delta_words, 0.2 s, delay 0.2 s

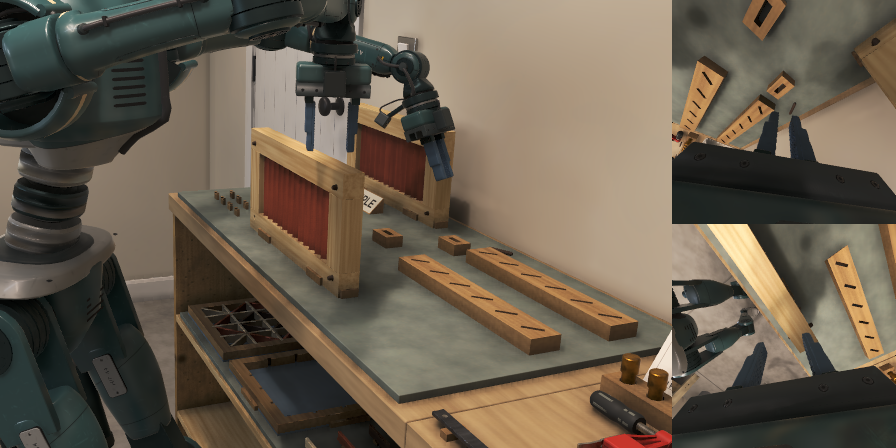R 1 233 1267, 0 100 0, 100 0 7, 50. L 216 330 1536, 34 91 -25, 58 1 82, 17. Base. Camera 484, 1 27 96, 100 -4 0

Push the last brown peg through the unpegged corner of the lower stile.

R left 1 away 1 tipaway 0 L left 1 away 1 tipaway 0 B502496462
